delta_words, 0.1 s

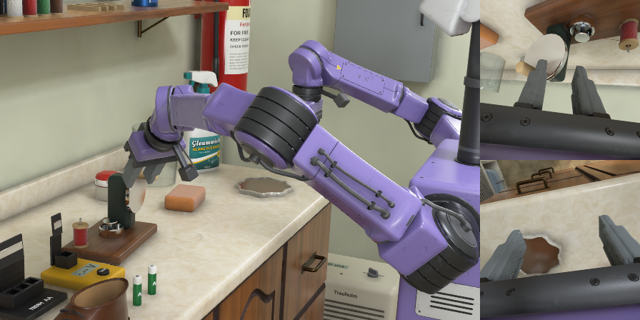R 164 429 1782, 0 100 0, -38 0 -92, 94. L -174 413 1461, -37 75 55, -81 4 -59, 34. Camera 561, 1 25 97, 100 -4 0

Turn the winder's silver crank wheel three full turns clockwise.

R right 0 L right 16 up 18 away 13 tipnear 2 ccw 13 tipright 2
